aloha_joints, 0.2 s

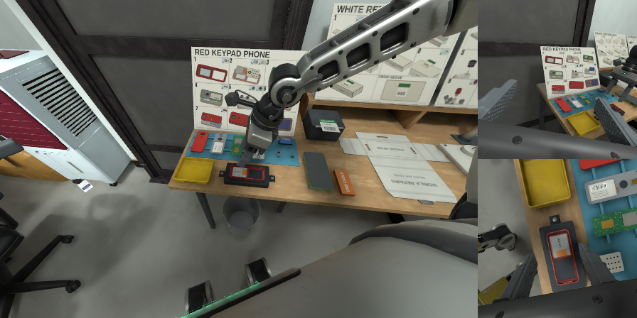R joints -50 139 37 123 -75 35 0, 393 -134 915, 15 32 -93, 90 -43 0, 59. L joints 7 37 30 117 -74 73 -47, 428 281 1085, 59 -80 -7, -80 -58 -13, 110. Torso joints 379. Base. Camera 113 -25 1247, 61 -21 -77, -33 -95 0
[0.123, 0.646, 0.517, 2.035, -1.289, 1.270, -0.821, 1.00, -0.880, 2.419, 0.653, 2.155, -1.317, 0.611, -0.007, 0.54, 0.379, 0.000, 0.000, 0.000]

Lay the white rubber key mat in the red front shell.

[0.122, 0.647, 0.518, 2.035, -1.289, 1.270, -0.821, 1.00, -0.869, 2.411, 0.642, 2.151, -1.320, 0.620, -0.011, 0.54, 0.379, 0.000, 0.000, 0.000]
